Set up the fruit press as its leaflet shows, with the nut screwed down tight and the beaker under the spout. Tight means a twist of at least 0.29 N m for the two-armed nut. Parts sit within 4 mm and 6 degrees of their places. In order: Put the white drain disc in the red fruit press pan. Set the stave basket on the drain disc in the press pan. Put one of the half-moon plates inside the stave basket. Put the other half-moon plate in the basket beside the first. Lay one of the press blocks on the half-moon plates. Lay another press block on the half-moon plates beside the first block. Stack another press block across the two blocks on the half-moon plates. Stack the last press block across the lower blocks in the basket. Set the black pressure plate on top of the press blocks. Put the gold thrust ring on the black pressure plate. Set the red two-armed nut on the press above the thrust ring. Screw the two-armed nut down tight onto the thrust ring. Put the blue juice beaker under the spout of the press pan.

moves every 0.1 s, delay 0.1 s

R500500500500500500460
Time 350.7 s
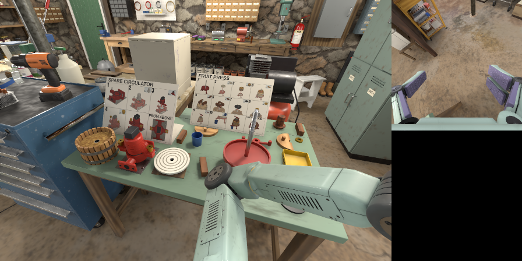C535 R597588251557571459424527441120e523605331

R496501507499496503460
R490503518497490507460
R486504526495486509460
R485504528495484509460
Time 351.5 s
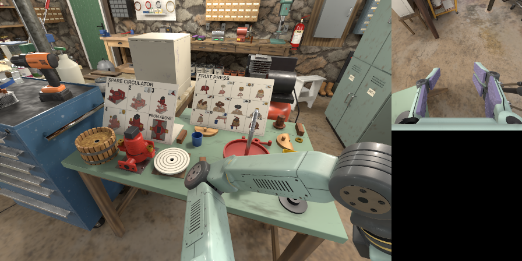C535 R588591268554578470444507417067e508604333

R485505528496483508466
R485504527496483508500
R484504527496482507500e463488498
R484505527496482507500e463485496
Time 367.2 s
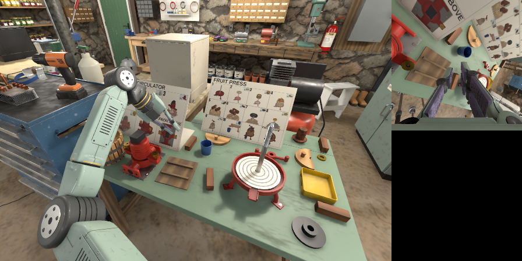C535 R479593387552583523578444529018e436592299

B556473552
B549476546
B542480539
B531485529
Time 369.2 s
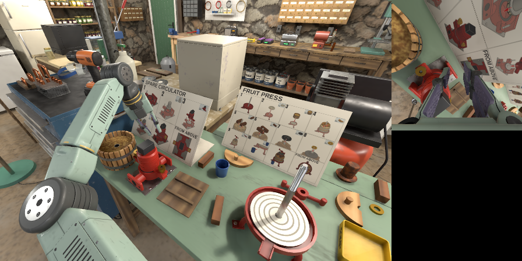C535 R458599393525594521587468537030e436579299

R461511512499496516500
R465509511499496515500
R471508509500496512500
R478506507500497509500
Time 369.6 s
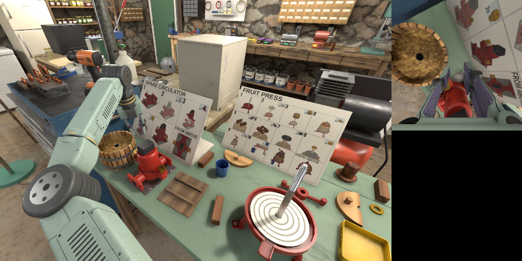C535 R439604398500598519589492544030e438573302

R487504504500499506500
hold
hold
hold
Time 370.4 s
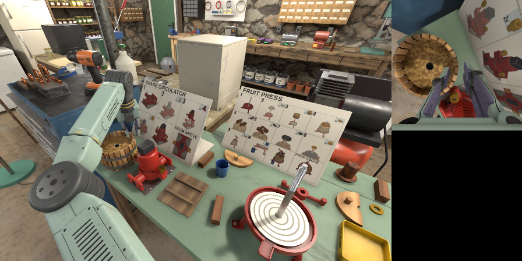C535 R433610401491598518589500546030e439574303

R498514502
R499511502500500500470
R500507502
hold
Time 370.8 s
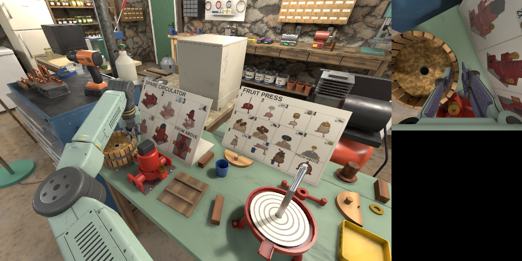C535 R432617402490598519588500547019e439578303

hold
hold
R495490497504500493500
R488479494508500486500
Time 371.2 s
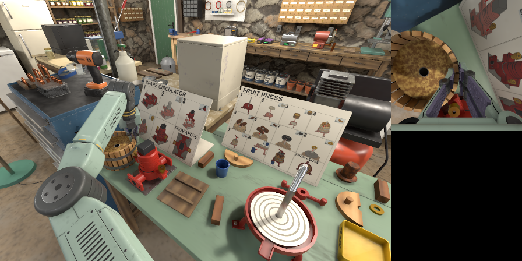C535 R432617403490598519589500547009e439578303

R482471490510500482500
R480472489510500482500
R480475489509500483500
R480477490508499484500
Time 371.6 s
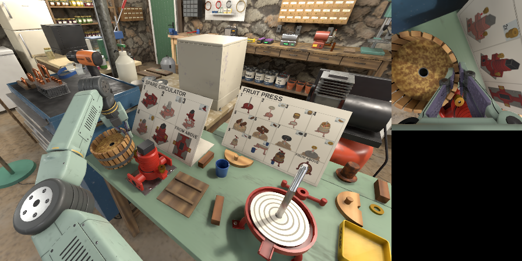C535 R426609399513594530586474544009e434579296

R487478493505499490500
R496478496
R502476499
R500476499
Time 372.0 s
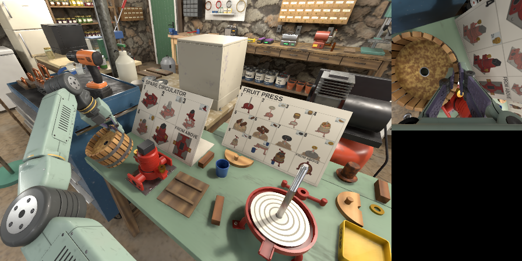C535 R420601396528588538580457542009e432579293

R499482499
R499489499
R500494499500500502500
hold
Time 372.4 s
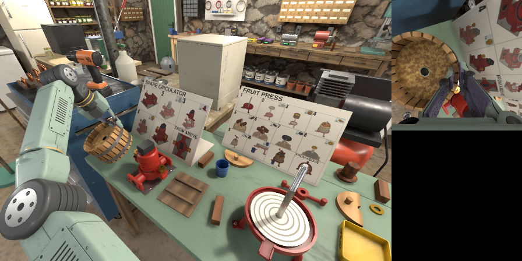C535 R420596396528588538580457542009e433575294

hold
R500496499499500502500
hold
R500492496499501503500
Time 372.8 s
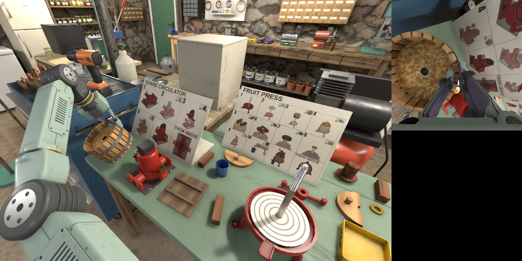C535 R420596396527588538580457542009e433575294

R500487493499502503500
R500480488499504502500
R500474483500506502500
R500465477500508502500
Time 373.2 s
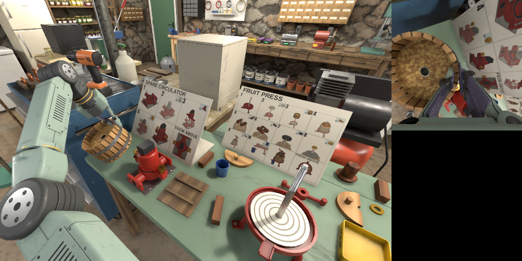C535 R421592394528589537581458540009e433573294

R500457472499509502500
R501453468499510502500
R502451466500511502500e498468484
R505450465500512502500e499465481
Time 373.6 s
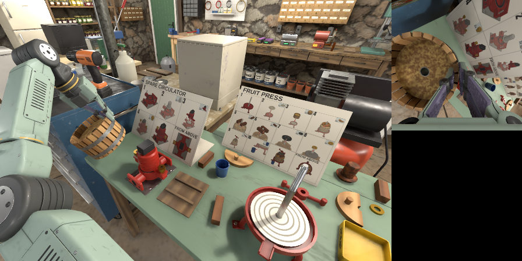C535 R421577384532589533586459530009e431566290

R508452466499512503500e502463480
R515455466499512503500e502469481
R522460467499512502500e501478481
R531466469500513502500e500480478
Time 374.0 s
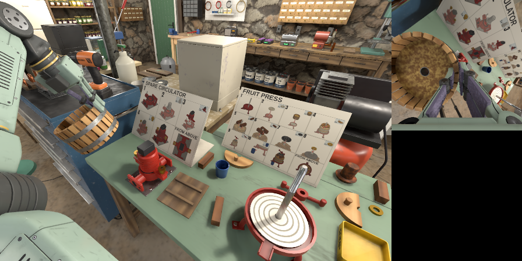C535 R424560370536589527590460515009e431554282

R538473473500512502500e499486478
R545480475499512502500e498493481
R550485478499512502500e498497486
R553491481500512502500e499500490
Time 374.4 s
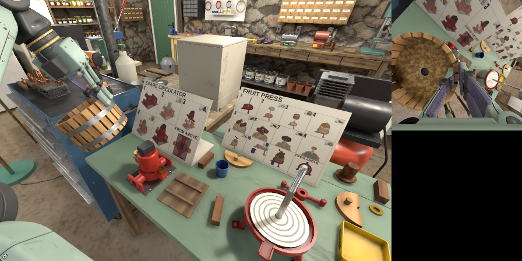C535 R440550358539590520592460499009e429549274

R554494483500512502500e500502494
R556495484500513502500e501501498
R555494484500512502500e502499501
R555495484500512502500e504497504
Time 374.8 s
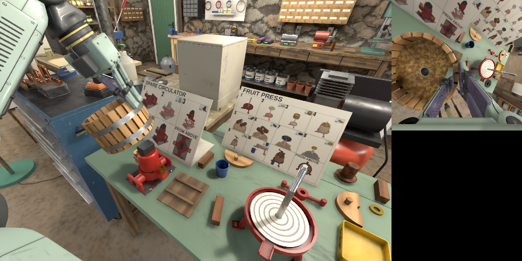C535 R463548351542590513590461483009e429548272

R556495484500512502500e505496506
R555495484500512502500e507493508
R555495484501512501500e508493511
R554494484501512501500e509493513
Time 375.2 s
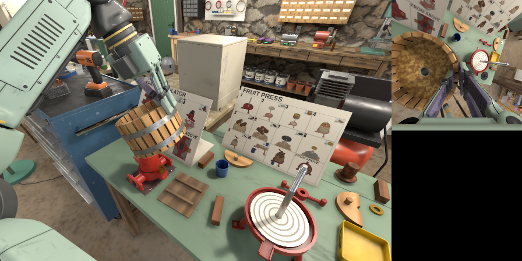C535 R486547344542590505587461468009e430547275

R555494484501512502500e512491516
R555493483501512502500
R554492482501512502500e516494523
R554491480501512501500e518493524
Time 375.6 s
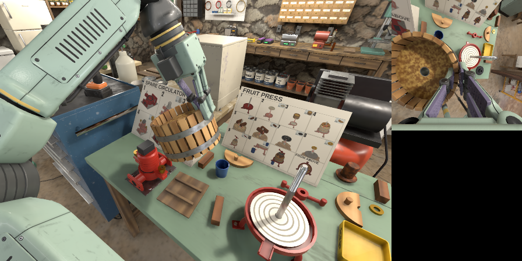C535 R509547337542591498580462454009e435544282

R552490478501512501500e520491523
R551489478501512502500e524495530
R550487476502512502500e528493530
R550486475502512501500e529488524
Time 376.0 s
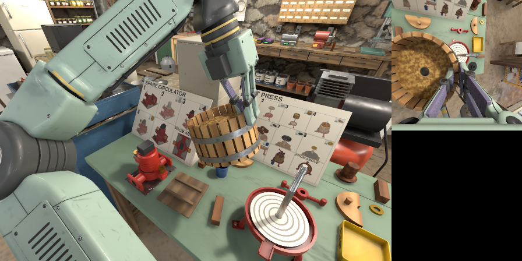C535 R531544329541591491571462441009e444542294

R547486476501511501500e529483516
R542486477501510501500e530487518
R539487479502509501500e532494522
R532489483502507501500e528495518
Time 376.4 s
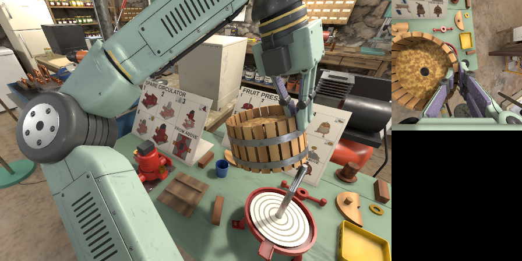C535 R551540318539591484560462430009e457537304

R523490486502506501500e521493509
R516491490502504501500e515494505
R510493494502503501500e510498505
R505494497e507500504
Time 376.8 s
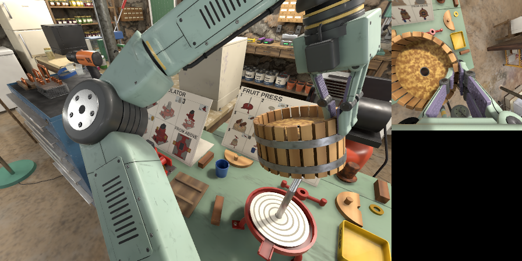C535 R562538312537591481554462424009e467535310

Re502500501
R499496500
hold
R499496500503500501500
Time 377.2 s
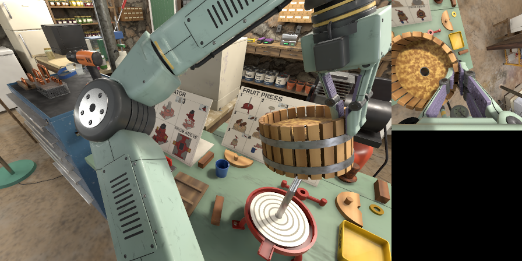C535 R564537311537591481553462424009e469535312

R499496500
hold
R499498499
R499502498502500500500
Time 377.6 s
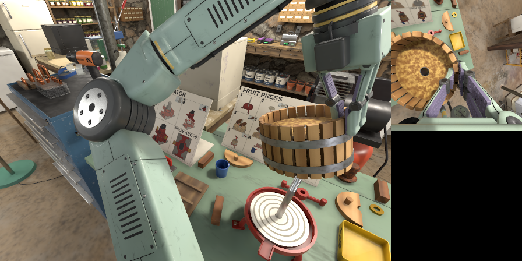C535 R564537311537591482553463423009e469535312

R500505497503500500500
R500505496
R501503495504500502500
R502502495504500503500
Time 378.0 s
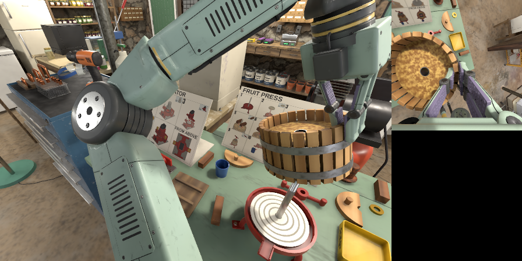C535 R564540310538591483552463423009e468537312

R504503493507500505500e505494499
R507504488512500508500e513490501
R509506485516500510500e520487502
R510506485517500511500e522486502
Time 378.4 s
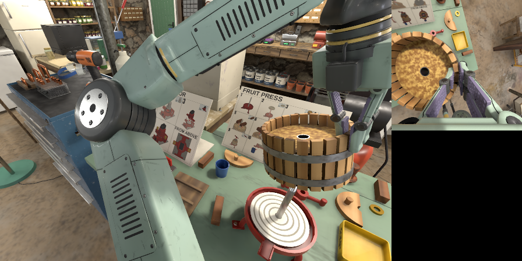C535 R566543307533594491554473420009e470535312

R509508486516500511500e525487503
R508509486516500511500e527488503
R506507489514500509500e522489501
Re511493499
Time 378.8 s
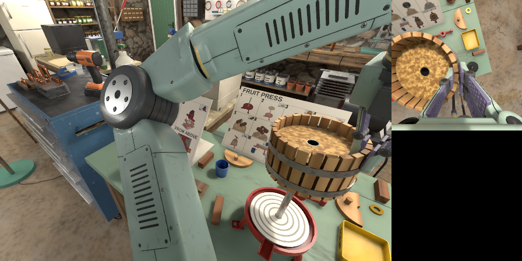C535 R570548301519598511557498418010e481530314

R500497498504501503500
hold
R499496499
R499500499
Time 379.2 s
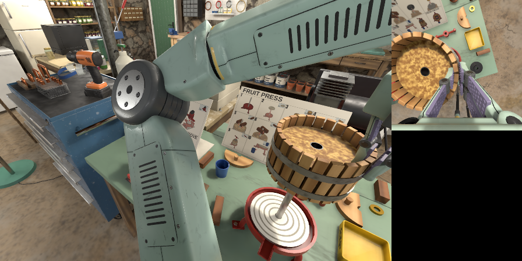C535 R571550300516598516556504417010e484529314

R499509499
R500521500503500502500
R500531500
R499537499503500502500
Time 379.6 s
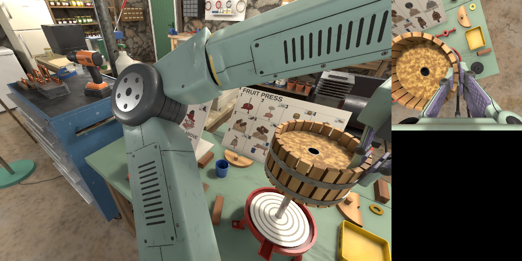C535 R571555300515598516556505417010e483531315

R499538499
R499539499
R499539500503500502500
R499538500e502518512
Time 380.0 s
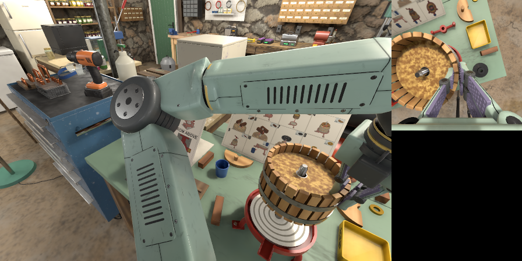C535 R571573300515597516556505417010e480537318

R499538499503499503500e507528518
R500533499e507522514
R500526499503500503500e503509507
R499517499e500501504
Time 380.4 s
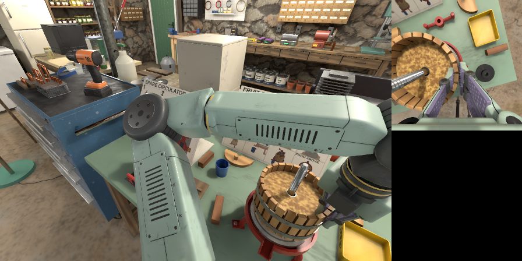C535 R571590300514598516556506418010e481548324

R499509499e500498502
R499503500e500496501
Re502494500
Re501493499
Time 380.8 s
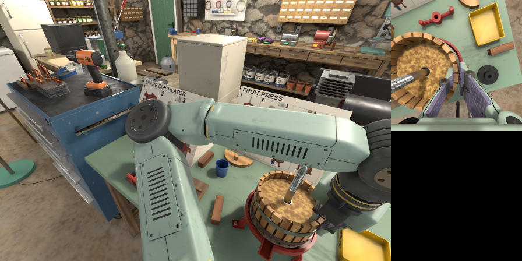C535 R571597300515598517556506417010e480551325

Re502493499
Re501493499
Re501493499
Re501493499
R500500500501500501518e501493499
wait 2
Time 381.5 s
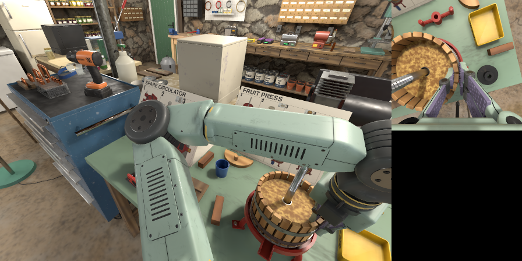C535 R571597300515598516556505417011e480552325

hold
hold
hold
R501491500500499500500
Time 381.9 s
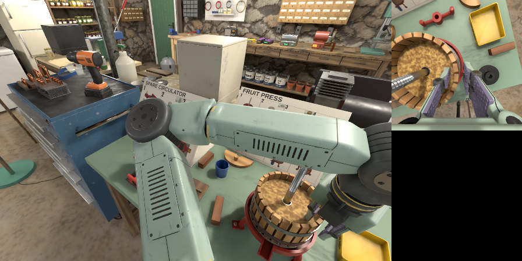C535 R571598300514597517556507417028e481550325

R503475502
R508469505498495499500
R515476510496488498500
R521488514495483498500
